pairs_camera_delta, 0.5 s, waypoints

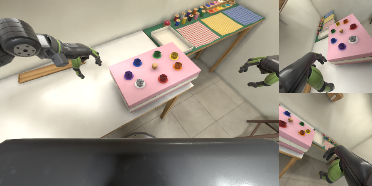R 418 -62 431, -1 22 98, -26 -94 21, 43, tips 15 18 124, 24 76 125, 6 76 125, -10 40 66, -21 39 59. L -206 -100 469, 0 48 88, -58 72 -39, 74, tips 15 -3 124, 24 -91 125, 6 -91 125, -10 -40 66, -22 -39 59. Base. Head 0 62. Camera 569, 0 -47 -88

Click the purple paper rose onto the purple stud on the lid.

R: position x=+0 y=+0 z=+0 rotation rx=-0.1 ry=+0.0 rz=+0.0 grip=+1 thumb thumb_x=+0 thumb_y=+0 thumb_z=+0 index index_x=+0 index_y=+0 index_z=+0 middle middle_x=+0 middle_y=+0 middle_z=+0 ring ring_x=+0 ring_y=+0 ring_z=+0 little little_x=+0 little_y=+0 little_z=+0 | L: position x=-64 y=+9 z=-3 rotation rx=+0.1 ry=+0.0 rz=+0.3 grip=+1 thumb thumb_x=+0 thumb_y=+0 thumb_z=+0 index index_x=+0 index_y=+0 index_z=+0 middle middle_x=+0 middle_y=+0 middle_z=+0 ring ring_x=+0 ring_y=+0 ring_z=+0 little little_x=+0 little_y=+0 little_z=-1 | base forward=+0 left=+0 turn_left=+0.0
